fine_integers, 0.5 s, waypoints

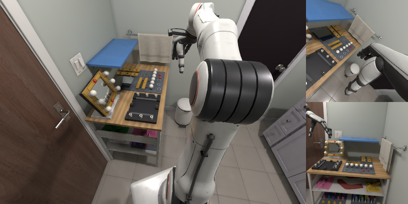R 623 -246 405, 0 0 -100, 97 -24 0, 136, tips 21 -16 175, 30 149 177, 6 149 178, -18 150 173, -40 147 146. Base. Head -20 45. Camera 17 129 769, 67 -24 -71, -34 -94 0
62329,-24621,40536,-24687,-19382,42,13630,2126,-1555,17525,2993,14850,17696,563,14919,17793,-1779,14974,17268,-3990,14704,14585,0,0,0,-3422,7836

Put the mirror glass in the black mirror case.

62327,-24698,40517,-24676,-19375,32,13630,2120,-1548,17527,2995,14843,17699,561,14914,17796,-1782,14968,17270,-3990,14700,14588,1478,-15174,2607,-3407,7835
